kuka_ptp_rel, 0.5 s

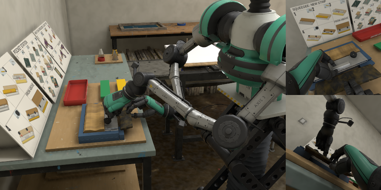R joints 38 48 -98 110 -74 -94 117, 431 -154 48, 94 -10 -34, 34 -3 94, 5, tips 15 38 124, 23 58 125, 6 58 125, -10 43 56, -22 42 51. L joints 40 6 -52 93 17 -69 60, 500 -134 65, -2 -42 -91, -99 10 -2, 1, tips 15 -34 125, 17 -57 126, 6 -44 65, -10 -41 58, -22 -41 53. Torso joints 323. Base. Camera 624 832 559, -22 -89 -40, -97 25 -1

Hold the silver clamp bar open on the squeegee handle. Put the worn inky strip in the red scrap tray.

R: PTP_REL {A1 0.30, A2 4.67, A3 0.53, A4 6.95, A5 0.26, A6 0.40, A7 -2.12}
R: GRIP(0.0)
L: GRIP(0.0)
L: SET_thumb({thumb_x 1.0, thumb_y -0.8, thumb_z -0.6})
L: SET_ring({ring_x -0.9, ring_y -0.9, ring_z 0.1})
